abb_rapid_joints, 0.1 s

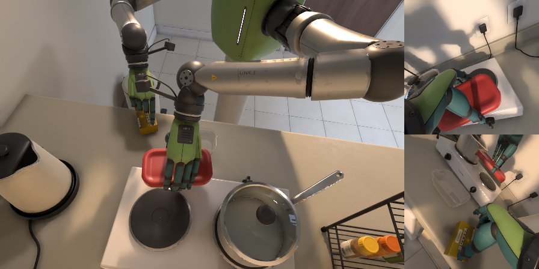R joints 66 22 -71 106 65 -67 6, 469 77 89, 4 2 -100, 32 95 3, 71, tips 15 -12 123, 15 105 124, 6 44 74, -10 40 66, -21 39 59. L joints -47 127 42 119 65 -79 129, 536 334 179, 22 -7 -97, -49 -87 -5, 94, tips 15 9 124, 20 -100 125, 4 -99 126, -12 -99 122, -28 -105 101. Camera 644 574 721, -35 -42 -83, -83 55 7
T_ROB_R: MoveAbsJ [66.4,22.2,-70.9,106.1,65.2,-66.5,6.3], vmax, fine, tool0;
T_ROB_R: g_MoveTo 71.3;
T_ROB_R: Set_thumb [15.1,-11.8,123.1];
T_ROB_R: Set_index [15.4,105.2,123.9];
T_ROB_R: Set_middle [6.3,43.8,73.7];
T_ROB_R: Set_ring [-10.1,39.9,66.0];
T_ROB_R: Set_little [-21.3,38.9,59.5];
T_ROB_L: MoveAbsJ [-46.6,127.2,41.5,118.6,64.8,-78.7,128.8], vmax, fine, tool0;
T_ROB_L: g_MoveTo 94.0;
T_ROB_L: Set_thumb [14.6,9.4,123.8];
T_ROB_L: Set_index [20.3,-99.7,125.4];
T_ROB_L: Set_middle [4.0,-99.4,125.6];
T_ROB_L: Set_ring [-12.2,-99.3,122.0];
T_ROB_L: Set_little [-27.9,-105.4,101.1];

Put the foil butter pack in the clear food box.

T_ROB_R: MoveAbsJ [66.9,24.2,-73.0,110.2,60.0,-67.1,5.1], vmax, fine, tool0;
T_ROB_R: g_MoveTo 71.6;
T_ROB_R: Set_thumb [15.1,-11.9,123.1];
T_ROB_R: Set_index [15.4,105.5,123.6];
T_ROB_R: Set_middle [6.3,43.8,73.8];
T_ROB_R: Set_ring [-10.1,40.0,66.2];
T_ROB_R: Set_little [-21.0,38.9,59.5];
T_ROB_L: MoveAbsJ [-46.6,127.3,41.5,118.6,64.8,-78.8,128.9], vmax, fine, tool0;
T_ROB_L: g_MoveTo 79.3;
T_ROB_L: Set_thumb [15.1,-33.1,125.9];
T_ROB_L: Set_index [19.6,-73.4,127.7];
T_ROB_L: Set_middle [4.0,-87.4,125.6];
T_ROB_L: Set_ring [-11.2,-90.5,122.8];
